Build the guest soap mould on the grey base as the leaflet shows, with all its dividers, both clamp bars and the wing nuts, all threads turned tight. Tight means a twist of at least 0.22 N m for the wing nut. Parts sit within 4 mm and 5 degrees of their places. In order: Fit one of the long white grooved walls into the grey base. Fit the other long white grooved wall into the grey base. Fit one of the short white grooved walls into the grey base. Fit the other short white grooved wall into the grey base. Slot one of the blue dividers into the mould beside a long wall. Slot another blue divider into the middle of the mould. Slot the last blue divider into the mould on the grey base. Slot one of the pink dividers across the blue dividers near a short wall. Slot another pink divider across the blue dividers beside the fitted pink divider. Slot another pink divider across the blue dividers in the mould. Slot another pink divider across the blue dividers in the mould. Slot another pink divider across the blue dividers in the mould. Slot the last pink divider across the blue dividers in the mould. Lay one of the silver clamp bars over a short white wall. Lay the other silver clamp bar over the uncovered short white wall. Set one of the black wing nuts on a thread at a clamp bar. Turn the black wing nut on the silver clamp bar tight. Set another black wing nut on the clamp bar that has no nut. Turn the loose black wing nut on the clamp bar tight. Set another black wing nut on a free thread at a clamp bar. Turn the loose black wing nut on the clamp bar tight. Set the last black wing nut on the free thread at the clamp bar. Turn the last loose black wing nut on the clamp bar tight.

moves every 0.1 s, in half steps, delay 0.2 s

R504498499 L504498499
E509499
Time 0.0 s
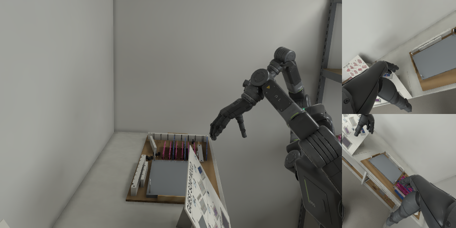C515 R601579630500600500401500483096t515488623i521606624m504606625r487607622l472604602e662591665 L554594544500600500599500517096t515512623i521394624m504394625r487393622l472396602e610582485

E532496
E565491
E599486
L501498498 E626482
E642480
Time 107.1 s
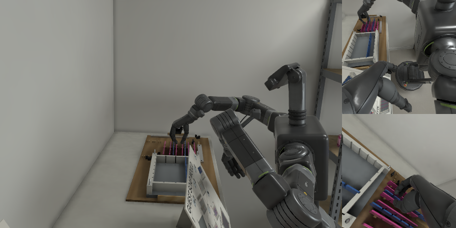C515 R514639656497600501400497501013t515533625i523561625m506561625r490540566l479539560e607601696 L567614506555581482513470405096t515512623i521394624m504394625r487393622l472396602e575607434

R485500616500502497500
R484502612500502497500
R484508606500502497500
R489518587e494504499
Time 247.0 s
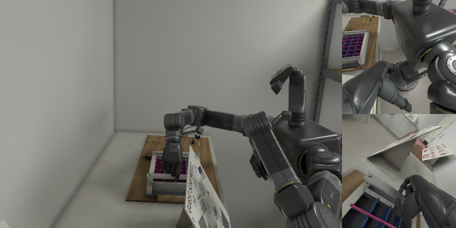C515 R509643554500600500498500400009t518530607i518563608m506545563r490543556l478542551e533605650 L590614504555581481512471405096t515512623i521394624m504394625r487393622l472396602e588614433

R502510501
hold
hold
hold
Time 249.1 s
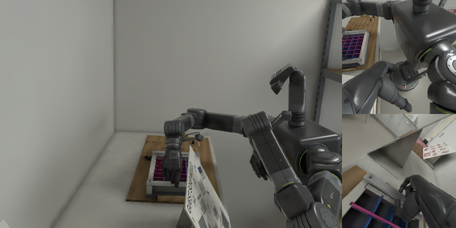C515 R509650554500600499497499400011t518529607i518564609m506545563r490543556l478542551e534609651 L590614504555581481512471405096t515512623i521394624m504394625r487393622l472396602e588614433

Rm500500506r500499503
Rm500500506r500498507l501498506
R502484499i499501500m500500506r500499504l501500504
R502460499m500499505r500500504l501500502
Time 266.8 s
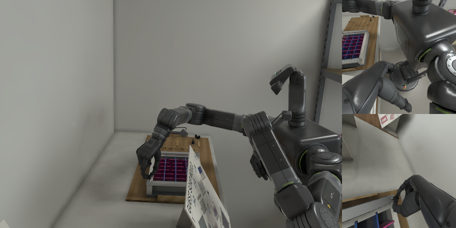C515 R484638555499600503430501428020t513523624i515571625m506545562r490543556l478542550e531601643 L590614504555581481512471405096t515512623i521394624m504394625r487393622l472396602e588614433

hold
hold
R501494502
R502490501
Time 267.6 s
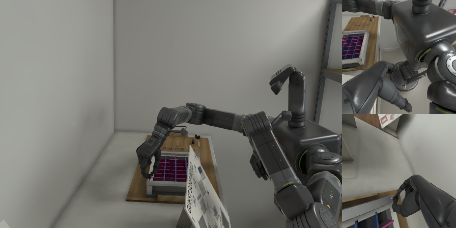C515 R484637554498600504430501428020t514523624i515571625m506545562r490543556l478542550e531600643 L590614504555581481512471405096t515512623i521394624m504394625r487393622l472396602e588614433

hold
hold
R502500499499500498500
R502502501
R502506501
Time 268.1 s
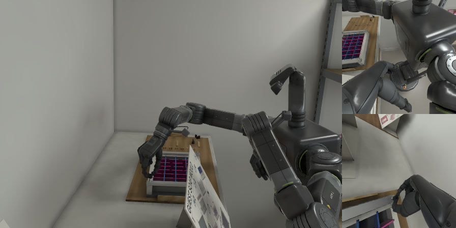C515 R485637555497600504430501428020t514523624i515571625m506545562r490543556l478542550e531600643 L590614504555581481512471405096t515512623i521394624m504394625r487393622l472396602e588614433

R501508502
R502510501
R502498501
hold
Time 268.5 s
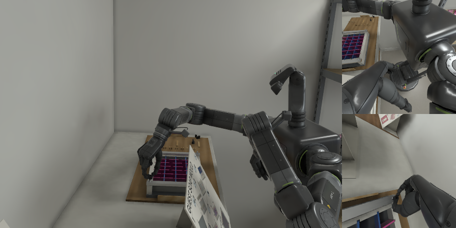C515 R485639555498600504430501428020t514523624i515571625m506545562r490543556l478542550e531601643 L590614504555581481512471405096t515512623i521394624m504394625r487393622l472396602e588614433

hold
hold
hold
hold
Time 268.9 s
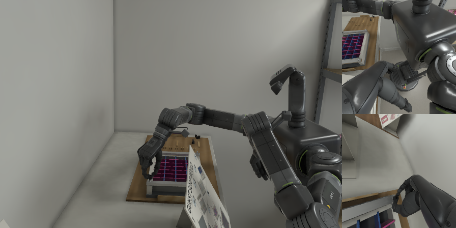C515 R485638555498600504430502428020t514523624i515571625m506545562r490543556l478542550e531601643 L590614504555581481512471405096t515512623i521394624m504394625r487393622l472396602e588614433

R501494502
R501490502
R500490500
R498494501
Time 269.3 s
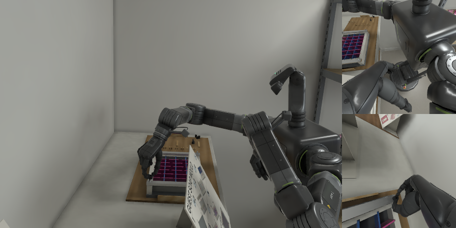C515 R485638555498600504430502428020t514523624i515571625m506545562r490543556l478542550e531601643 L590614504555581481512471405096t515512623i521394624m504394625r487393622l472396602e588614433

hold
hold
hold
hold
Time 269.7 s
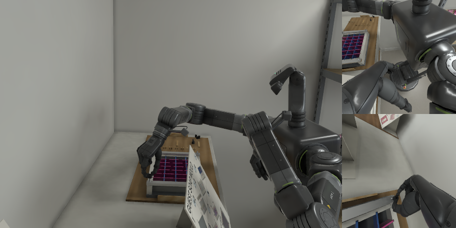C515 R484637555498600504430502428020t514523624i515571625m506545562r490543556l478542550e531601643 L590614504555581481512471405096t515512623i521394624m504394625r487393622l472396602e588614433

R502500501
R501502502
R501506502
R501508502
R502510501
R502512501
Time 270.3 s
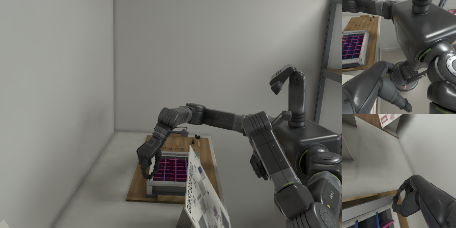C515 R484638555498600504430502428020t514523624i515571625m506545562r490543556l478542550e531601643 L590614504555581481512471405096t515512623i521394624m504394625r487393622l472396602e588614433

R502496501t503511498
hold
hold
Rt500512498
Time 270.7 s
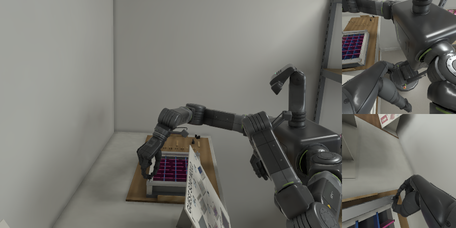C515 R484638555498600504430501428020t515523624i515571625m506545562r490543556l478542550e531602643 L590614504555581481512471405096t515512623i521394624m504394625r487393622l472396602e588614433

R502498501
hold
hold
R502494501
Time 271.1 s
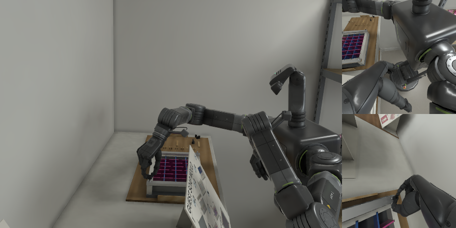C515 R484638555498600504430501428020t516523625i515571625m506545562r490543556l478542550e531601643 L590614504555581481512471405096t515512623i521394624m504394625r487393622l472396602e588614433

R502490501502500499500
R503490503
R502494506502500501500
R502498506502500501500
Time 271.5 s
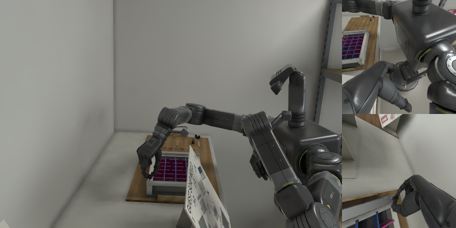C515 R484638555498600505430502428020t516523625i515571625m506545562r490543556l478542550e531601643 L590614504555581481512471405096t515512623i521394624m504394625r487393622l472396602e588614433

hold
R502498501
hold
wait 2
R501500502498500499500
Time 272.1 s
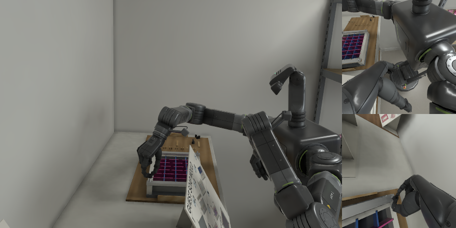C515 R484637555498600506430503428020t516523625i515571625m506545562r490543556l478542550e531601643 L590614504555581481512471405096t515512623i521394624m504394625r487393622l472396602e588614433

R501506502
R501510502
R502510501t499511497
R502498501
hold
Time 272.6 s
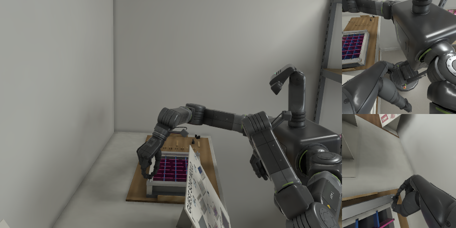C515 R484638555498600505430502428020t515523625i515571625m506545562r490543556l478542550e531601643 L590614504555581481512471405096t515512623i521394624m504394625r487393622l472396602e588614433

hold
hold
hold
hold
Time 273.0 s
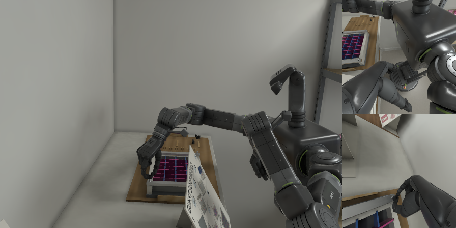C515 R484638555499600505430503428020t514523624i515571625m506545562r490543556l478542550e531602643 L590614504555581481512471405096t515512623i521394624m504394625r487393622l472396602e588614433

Rt502512498
R502494501
R502490501
R505490497501500504500
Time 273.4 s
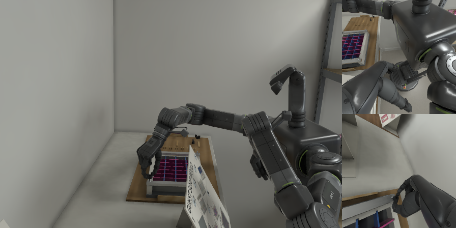C515 R484638555499600505430503428020t514523624i515571625m506545562r490543556l478542550e531602643 L590614504555581481512471405096t515512623i521394624m504394625r487393622l472396602e588614433

R508494492502500506500
R508496492
hold
R502498501
